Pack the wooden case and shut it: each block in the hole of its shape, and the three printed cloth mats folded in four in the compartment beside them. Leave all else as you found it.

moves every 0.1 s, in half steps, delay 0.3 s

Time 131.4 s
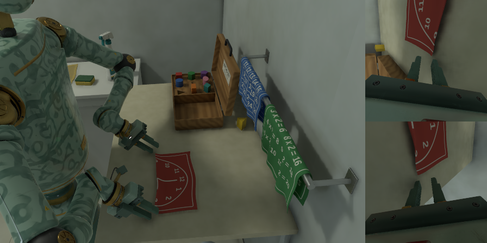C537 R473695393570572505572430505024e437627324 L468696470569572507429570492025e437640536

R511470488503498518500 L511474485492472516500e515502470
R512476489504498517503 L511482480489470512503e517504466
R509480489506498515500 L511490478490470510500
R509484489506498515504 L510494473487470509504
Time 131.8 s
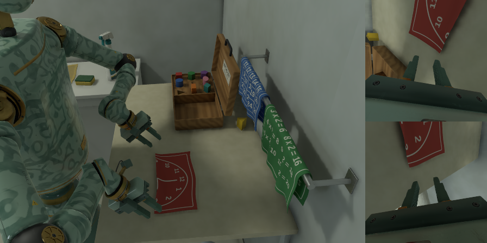C537 R475687390558581505581441505034e437617319 L469688470557581515422559477035e438640534

R511484488508498514500 L511494470487470509500
R511484488508498514504 L511494470489468508503
R509486489508498514500 L511494470489468508500
R509484489508496514503 L511494470487470509504
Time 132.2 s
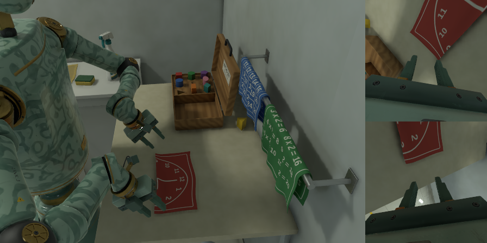C537 R477683387548587509587452505041e435610316 L472686465545587519425549455042e441641526

R509484489508496514500 L510494473487470509500
R511484488506498515504 L510494473487470509504
R511484488506498515500 L511494470487470509500
R509484489508498514503 L510494469487470509503
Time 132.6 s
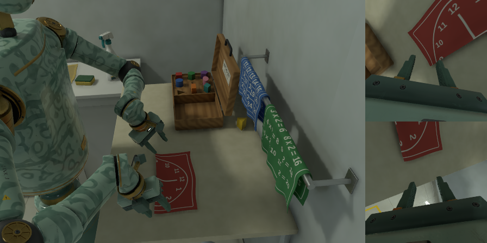C537 R480680384538591515592461504048e432605313 L475685459534592521436539434049e445641518

R508484487508498514500 L511494470489470508500
R509484489506498513504 L511494470489470508504
R509484489506498513500 L510494469487470509500
R509482489506498515504 L511494470486470508503e502500474
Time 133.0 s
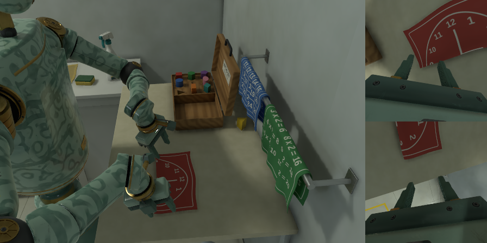C537 R482676382526594520596472504055e431602312 L477684452523596518452527417056e448638512

R509484489506498515500 L511494470486470508500e500502476
R509484489508496514503 L510494469487470509504e502498474
R510484486508496514500 L511494468487470509500
R509482489508498514503 L513494469489472508500
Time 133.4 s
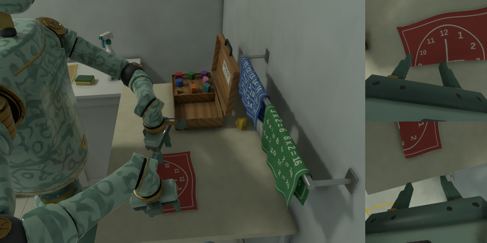C537 R484673379516595526598483504063e431600311 L480683446513598513471517406063e449637506

R509484491506498513500 L510494473489474508500
R507486493505498511500 L507494478490478507503
R504490495503500508500 L506494484492484503500
R502494496501500504500 L505496489496490501500
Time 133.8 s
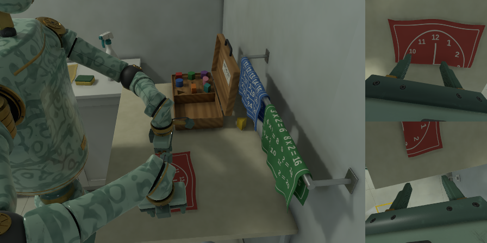C537 R486669376504595531600494506069e432599312 L483682439504600506493506400067e450636500

L501498494498494501500
hold
hold
hold
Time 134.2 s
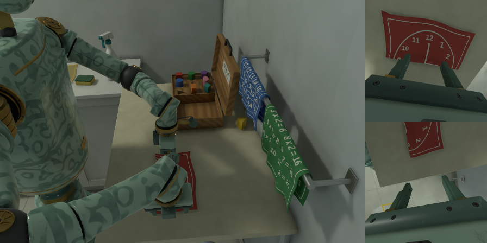C537 R487667375498594534600500507069e433598313 L485681435500600500506500400070e450635497

hold
hold
L500500503
hold
L498498501
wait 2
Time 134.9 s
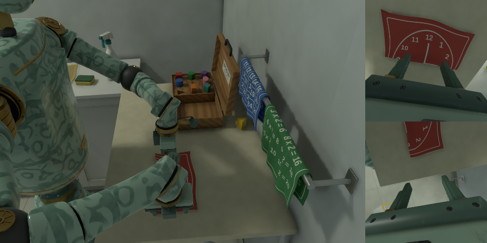C537 R487667375498594534600500507069e433598313 L485681435500600500507500400070e451635497

L500506500
L501514502
L503524500
L504534499
L506544498
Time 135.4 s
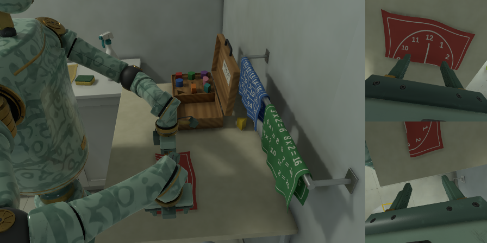C537 R487667375498594534600500507069e433598313 L485681435500600500507500400070e450635497

L507548500499502498500
L507546500
L507542500
L504534499500500500500
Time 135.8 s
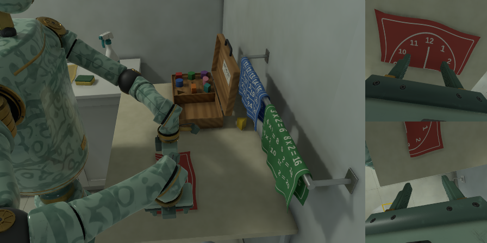C537 R487667375498594534600500507069e433598313 L486689435500600500507501400070e448638496

L503524500
L500516500
L498512501
L498510501
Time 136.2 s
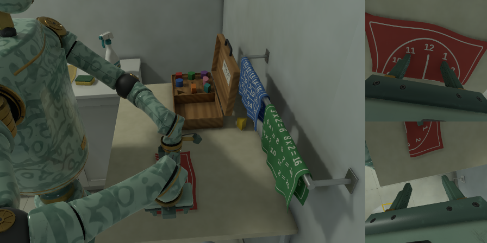C537 R487667375498594534600500507069e433598313 L487698435500600500506500400070e446641494

L500508500
L499504498
L500502500
hold
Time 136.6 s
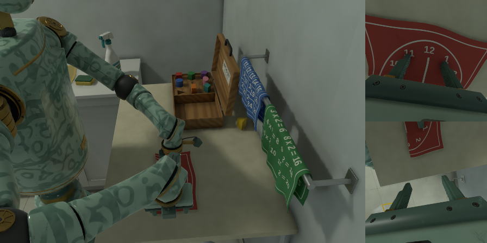C537 R487667375498594534600500507069e433598313 L487701435500600500506500400070e445642493

L498500501
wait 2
L500502500500500500492
L500504500500500500490
L498504501500500500490
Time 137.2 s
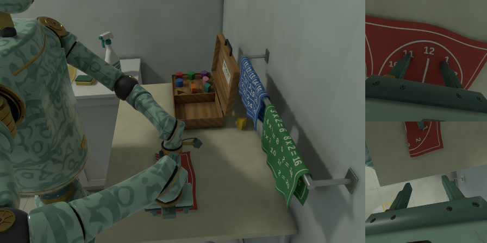C537 R487667375498594534600500507069e433598313 L487702435500600500506500400070e445642493

hold
L498504501498500501503
L498502501498500501496
hold
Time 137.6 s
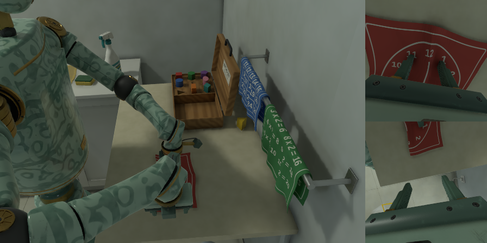C537 R487667375498594534600500507069e433598313 L487702435500600501506501400055e445642492

hold
hold
L500504500500500500492
hold
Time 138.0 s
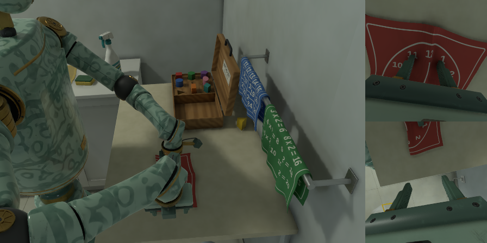C537 R487667375498594534600500507069e433598313 L487702435500600500506500400051e445642493

hold
L500504500500500500495
hold
hold
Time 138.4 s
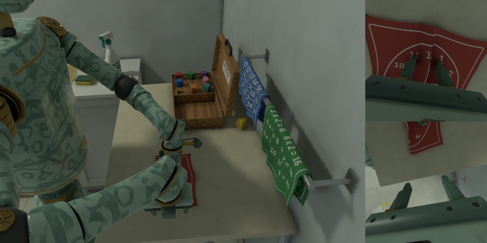C537 R487667375498594534600500507069e433598313 L487702435500600500506500400044e445642492

L498502501498498501493
hold
L498504501500500500500
L497504500500500500494
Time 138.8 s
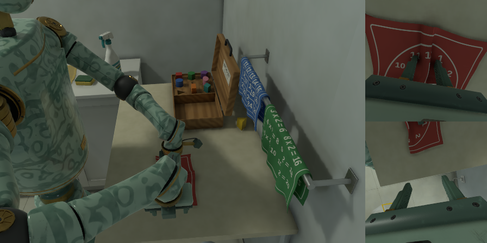C537 R487667375498594534600500507069e433598313 L487702435500600500506500400032e445642492

hold
L500504500500500500494
hold
hold
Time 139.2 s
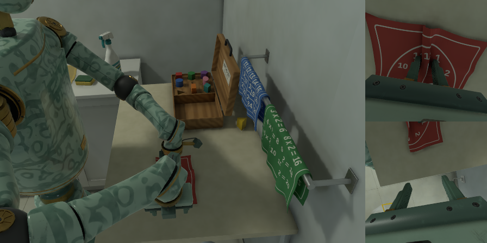C537 R487667375498594534600500507069e433598313 L487702435500600500506500400026e445642493

L498504501500500500493
hold
hold
L498504501500500500494
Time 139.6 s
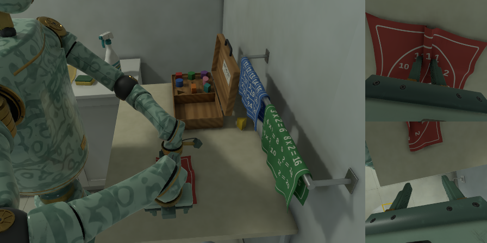C537 R487667375498594534600500507069e433598313 L487702435500600500506500400015e445642492

hold
hold
L498504501500500500494
L498504501500500500494
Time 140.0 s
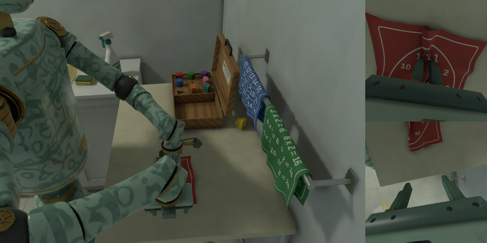C537 R487667375498594534600500507069e433598313 L487702435500600500506500400013e445642493

L500504503500500500494
L500504503500500500494
L498504501501500502495
hold
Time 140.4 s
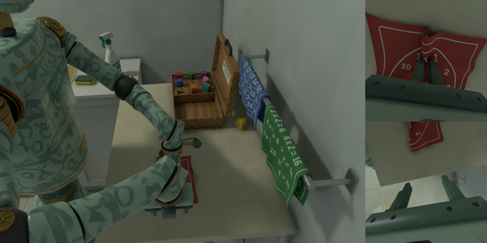C537 R487667375498594534600500507069e433598313 L487702435501600500506500400011e445643493

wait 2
L498500501
L498494501
L500484500
L500476500
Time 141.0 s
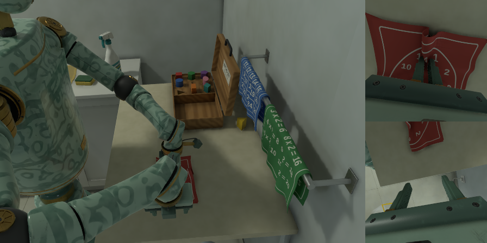C537 R487667375498594534600500507069e433598313 L487702435500600501506501400011e445642492

L498470501
L498466501500498500500
L500464500
L500464500
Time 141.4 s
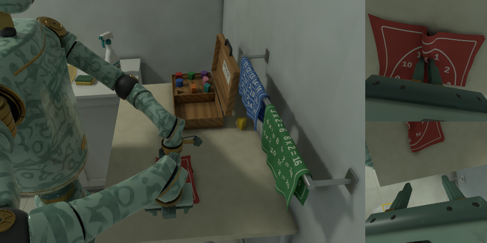C537 R487667375498594534600500507069e433598313 L487699435500600501506501400010e446642493

L501464502
L503462505
L503460508
L503460508
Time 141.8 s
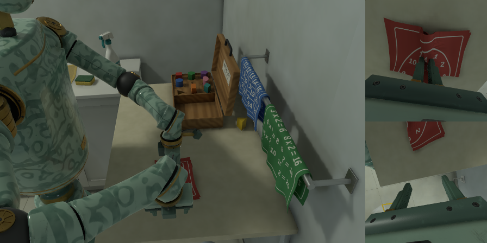C537 R487667375498594534600500507069e433598313 L487692435500600501507501400010e448639494

L504458509
L504458509
L506460515e509486513
L509462523
